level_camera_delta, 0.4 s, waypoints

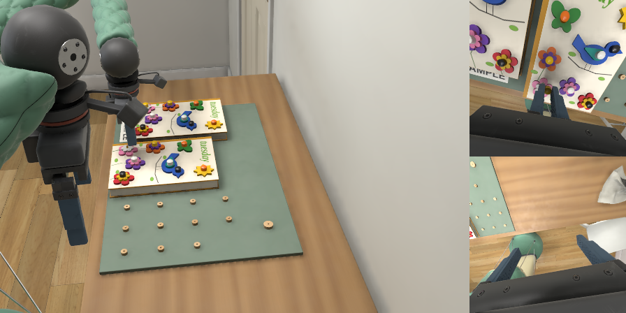R -201 432 536, 0 100 0, 18 0 -98, 110. L -257 696 1111, 1 100 0, 18 0 -98, 13. Camera 775, -1 56 83, 100 1 0

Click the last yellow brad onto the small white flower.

R501501499500500500500 L485507507500500501487
